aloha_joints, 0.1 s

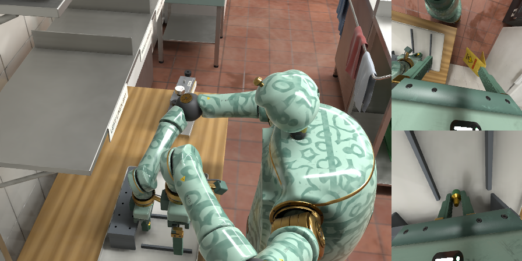R joints 87 10 -103 82 108 -89 100, 473 -12 27, 1 0 -100, 1 100 0, 21. L joints 158 53 -121 126 164 -108 98, 323 231 352, 0 0 -100, 0 100 0, 110. Torso joints 352. Base. Camera 233 870 1221, 7 -75 -66, -99 -11 2
[2.755, 0.925, -2.105, 2.204, 2.869, -1.888, 1.704, 1.00, 1.516, 0.182, -1.791, 1.434, 1.890, -1.548, 1.748, 0.19, 0.352, 0.000, 0.000, 0.000]

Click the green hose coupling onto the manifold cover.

[2.755, 0.924, -2.105, 2.204, 2.869, -1.887, 1.704, 1.00, 1.586, 0.213, -1.776, 1.502, 1.961, -1.595, 1.787, 0.08, 0.352, 0.000, 0.000, 0.000]
